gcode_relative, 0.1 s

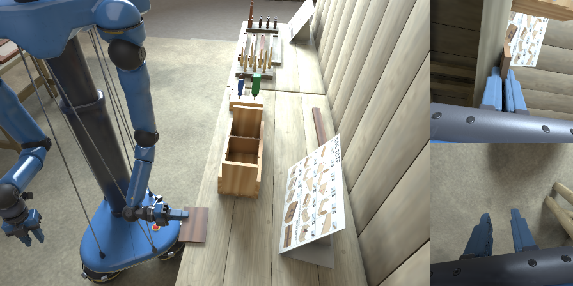R 324 -246 81, 12 -2 -99, 1 100 -2, 30. L 373 282 4, 41 91 0, 0 0 100, 7. Base. Camera 979 183 993, -67 25 -69, 35 94 -1

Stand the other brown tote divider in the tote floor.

T2 G91 G1 X-0.2 Y-1.0 Z4.0 A0.0 B0.0 C0.0 S0.0
